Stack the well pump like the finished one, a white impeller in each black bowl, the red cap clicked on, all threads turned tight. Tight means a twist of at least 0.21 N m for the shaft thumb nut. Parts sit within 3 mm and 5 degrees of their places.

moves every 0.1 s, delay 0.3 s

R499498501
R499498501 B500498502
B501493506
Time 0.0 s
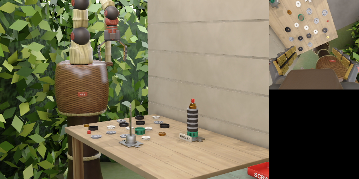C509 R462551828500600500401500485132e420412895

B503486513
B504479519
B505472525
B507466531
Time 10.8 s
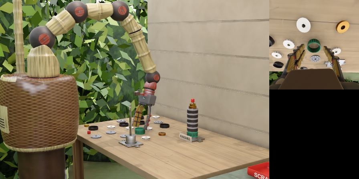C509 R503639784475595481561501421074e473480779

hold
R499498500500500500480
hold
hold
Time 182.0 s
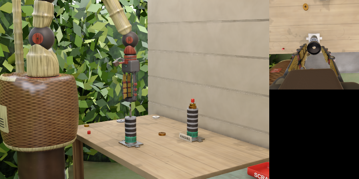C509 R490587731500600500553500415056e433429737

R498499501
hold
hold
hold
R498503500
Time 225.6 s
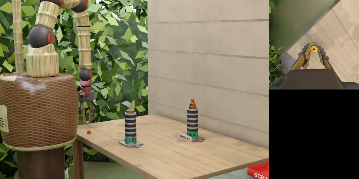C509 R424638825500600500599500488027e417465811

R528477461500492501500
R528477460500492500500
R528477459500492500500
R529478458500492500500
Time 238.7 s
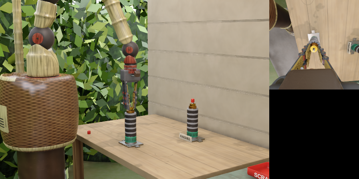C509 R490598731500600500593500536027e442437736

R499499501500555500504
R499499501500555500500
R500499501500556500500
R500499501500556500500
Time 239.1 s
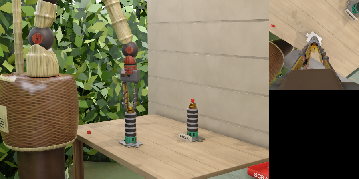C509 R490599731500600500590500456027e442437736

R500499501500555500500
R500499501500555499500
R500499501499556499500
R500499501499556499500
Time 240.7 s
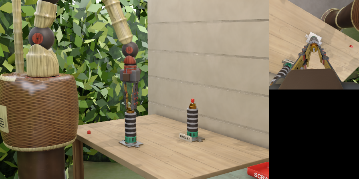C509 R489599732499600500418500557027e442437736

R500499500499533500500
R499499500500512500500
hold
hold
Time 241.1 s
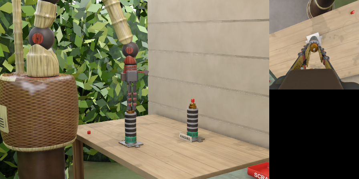C509 R490599732500600500480500598033e442437736

hold
hold
hold
hold
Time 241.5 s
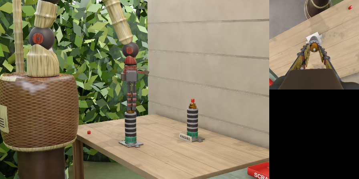C509 R490599731500600500484500599034e442437736

R499498501500496500500
R498498500500477500500
R498498500500457500500
R498498500500447500500
R499498500500445500500
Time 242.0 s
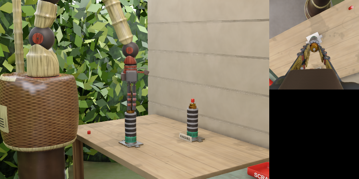C509 R490599732500600500482500598034e442437736

R499498500501445500500
R499499500501445500500
R498499500501444499500
R498498500500444499500
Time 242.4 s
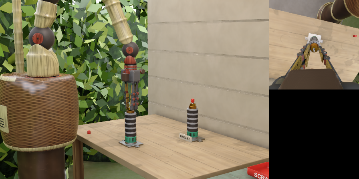C509 R490599731499600499422500562034e442437736

R498498500500445500500
R499498501500445500500
R499499501500445500500
R499498500500445500500
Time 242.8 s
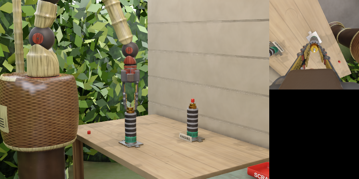C509 R490599731500600500401500485034e442437736

R499498500501445500500
R499498500501444500500
R498499500500444500500
R498499500500445500500
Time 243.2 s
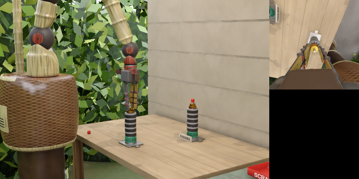C509 R490599732500600500444500417034e442437736

R499498501500445500500
R499498501500445499500
R499498500501445499500
R498498500501445500500
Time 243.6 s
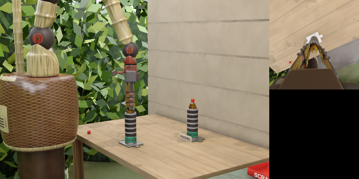C509 R490599731500600500522500403034e442437736

R498498500500444500500
R498499501500444500500
R499499501500445499500
R499498500500445499500
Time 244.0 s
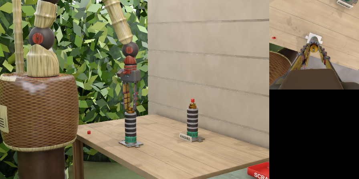C509 R490599732500600501586500450034e442437736

R498498500500444500500
R498498500500444500488
R498499500500445500500
R498499500500449500500
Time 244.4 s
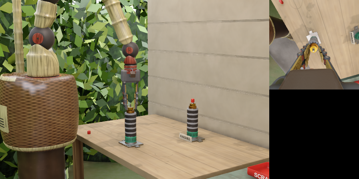C509 R490599732500600500596500529034e442437736

R498499501501468500500
R499498501501488500500
hold
R499498500
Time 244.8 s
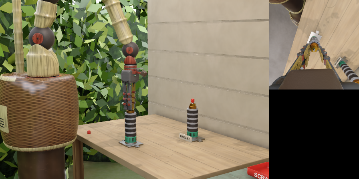C509 R490599731500600500545500589034e442437736

hold
R499498500500500499492
hold
hold
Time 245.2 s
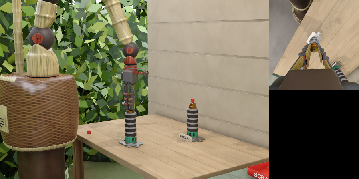C509 R490599732499600501535500594028e442437736

R499498500500523500500
R499498500499546500500
R499498500499555500500
R499498500500555500500
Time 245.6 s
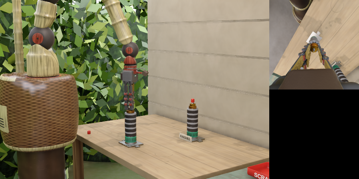C509 R490599732500600500539500592027e442437736

R499498500500556500504
R499498501500556500500
R499498501499555500500
R499498501500555500500
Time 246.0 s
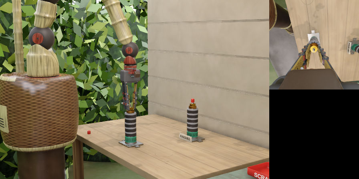C509 R490599731500600501593500536027e442437736

R499498501500556500500
R499498501500556500500
R500498501500555500500
R500498501500555500500
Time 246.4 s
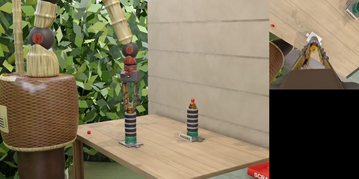C509 R490599731500600500590500456027e442437736

R500498501500556499500
R500498501500556499500
R500498501500556499500
R500498501500556499500
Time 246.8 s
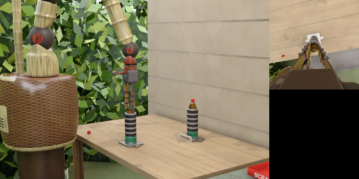C509 R490599731499600500529500404027e442437736

R500498501500556500500
R500498501499555500500
R500498501499555500500
R500498501499556499500
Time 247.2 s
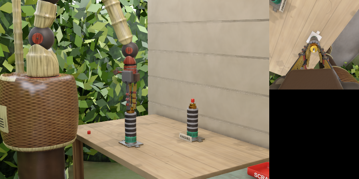C509 R489599731500600500449500414027e442437736

R500498500500556499500
R500498500500555499500
R500498500500555499500
R500498500499556500500
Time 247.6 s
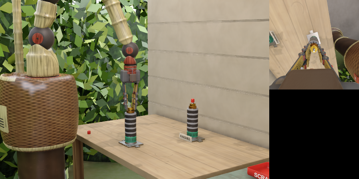C509 R489599732499600500402499479027e442437736

R500498500499556500500
R500498500499556500510
R500498500499556499507
R500498500499552499500
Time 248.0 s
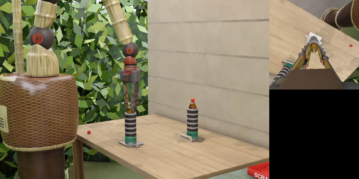C509 R489599732499600500418499558027e442437736

R500498500500532499500
R499498500500512499500
hold
hold
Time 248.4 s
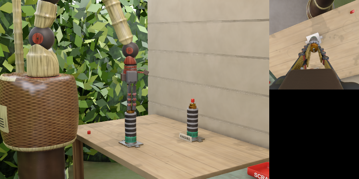C509 R490599732500600500481500598030e442437736

hold
hold
hold
hold
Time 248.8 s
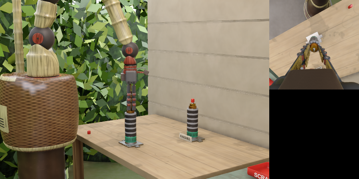C509 R490599732500600500486500599034e442437736

R499498500500496500500
R499498500500477500500
R499499500500457500500
R498499500500447500500
R498498500500445500500
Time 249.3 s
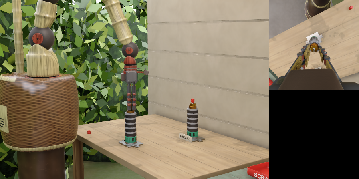C509 R490599732500600500479500598034e442437736

R498498500500444500500
R498498500500444500500
R498498500501444500500
R499498500501445500500
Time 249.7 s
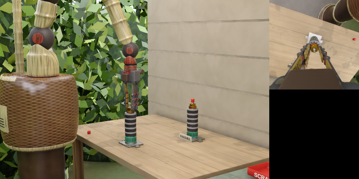C509 R490599731500600500417500555034e442437736

R499499500500445500500
R499499500500444500500
R499498501500444500500
R499498500501445500500
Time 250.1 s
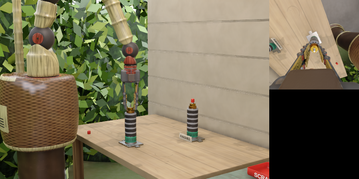C509 R490599731500600500403500476034e442437736

R498498500501445500500
R498498500500445499500
R499498500500444499500
R499499501500444500500
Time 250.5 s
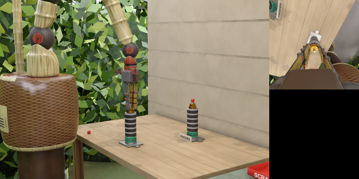C509 R490599731500600500452500412034e442437736

R499499501500445500500
R499498501500445500500
R499498500500444500500
R498498500500444500500
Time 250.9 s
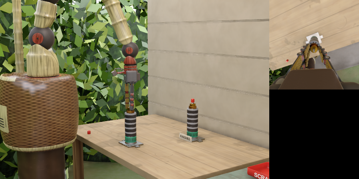C509 R490599732500600500532500405034e442437736

R498499500501445500500
R498498500501445500500
R499498500500444499500
R498498501500444499500
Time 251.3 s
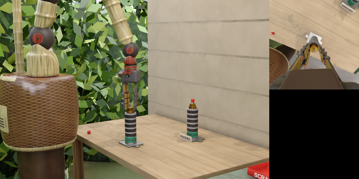C509 R490599732500600500591500459034e442437736

R498499501500445500500
R498499500500445500488
R499498500500444500500
R498498500500448500500
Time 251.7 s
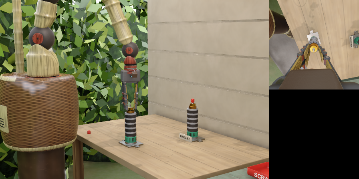C509 R490599732500600500592500539034e442437736

R498498501501468500500
R498499501501488500500
hold
hold
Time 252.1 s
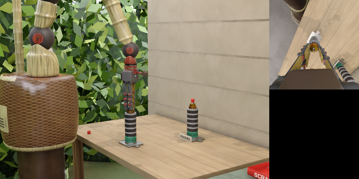C509 R490599732500600500539500592030e442437736

R499498500499523500492
R499498500499546500500
R499499500499555500500
R499499500500556500500
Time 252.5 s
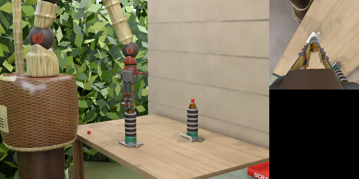C509 R490599732499600500538500592028e442437736

R499499500500556500504
R499499500499555500500
R499499500499555500500
R499499500500556500500
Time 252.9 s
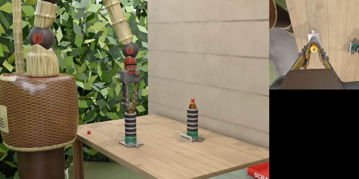C509 R490599732500600501593500536027e442437736

R499499500500556500500
R499499501500556500500
R499499501500556500500
R499499501500555500500
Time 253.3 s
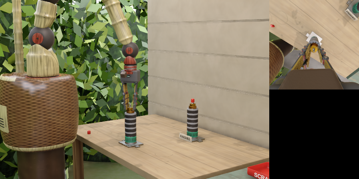C509 R490599731500600500590500456027e442437736

R499499501499555500500
R499499501499556500500
R499499501500556499500
R499499501500556499500
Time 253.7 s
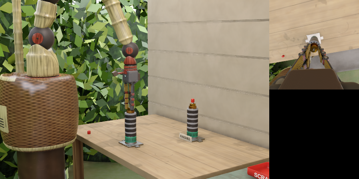C509 R490599731500600500529500404027e442437736

R500499501500556499500
R500499501500555500500
R500499501500555500500
R500499501499556500500
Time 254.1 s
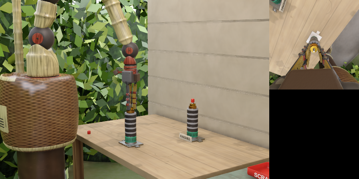C509 R489599731500600500449500414027e442437736

R500498501499556499500
R500498501499556499500
R500498501500556499500
R500498500500555499500
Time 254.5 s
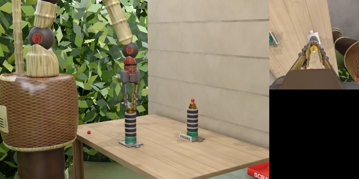C509 R489599731499600500402499479027e443437736

R500498500500555499500
R500499500500556499510
R500499500499556500507
R500499500499552500500
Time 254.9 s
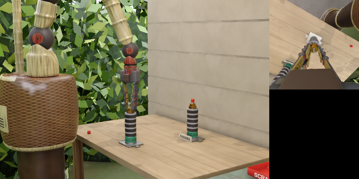C509 R489600732499600500418499557027e442437736

R500498500499533499500
R499498500500512499500
hold
hold
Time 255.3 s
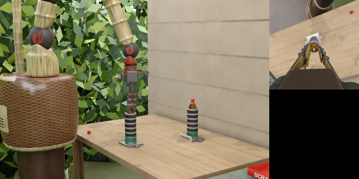C509 R490600732499600500481500598032e443437736

hold
hold
hold
R499499500500496500500
R498499500500477500500
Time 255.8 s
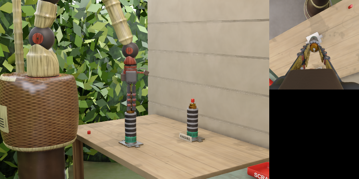C509 R490600732500600500485500599034e442437736

R498498500500457500500
R498498500500447500500
R498498500500445500500
R499498501501444500500
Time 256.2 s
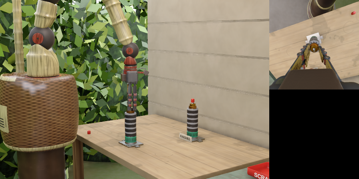C509 R490600732500600500463500593034e442437736

R499498501501444500500
R499499500500445500500
R498499500500445499500
R498498500501445500500
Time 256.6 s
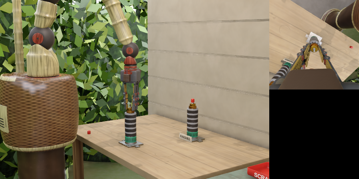C509 R490599732500600500407500536034e442437736

R498498500500445500500
R499498500500444500500
R499499500500444500500
R499498500501445500500
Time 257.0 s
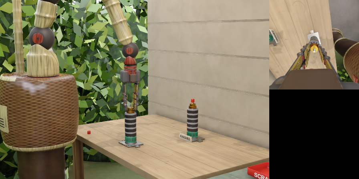C509 R490600732500600500410500457034e442437736

R499498500501445500500
R499498500500444500500
R499499500500444499500
R498499501500445499500
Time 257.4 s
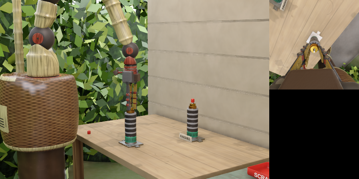C509 R490600732500600500470500404034e442437736

R498498501500445500500
R499498500500444500500
R499498500501444500500
R499499500501445500500
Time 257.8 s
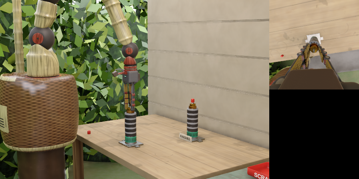C509 R490600732500600500550500413034e442437736

R499498500500445500500
R498498501500445499500
R498498501500444499500
R497499500500444500500
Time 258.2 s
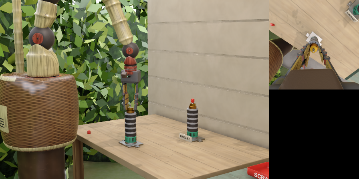C509 R490600731500600501598500478034e442437736

R498499500500445500488
R499498500500445500500
R499498500500448500500
R498498501501467500500
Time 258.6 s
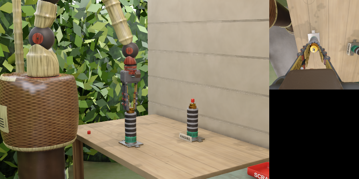C509 R490600732500600500582500557034e442437736

hold
hold
hold
R499499500499521500492
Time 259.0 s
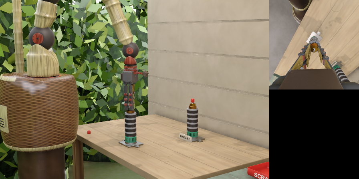C509 R490600732499600500536500593028e442437736

R499499500499542500500
R499498500499550500500
R499498500500551500500
R499498500500551500500
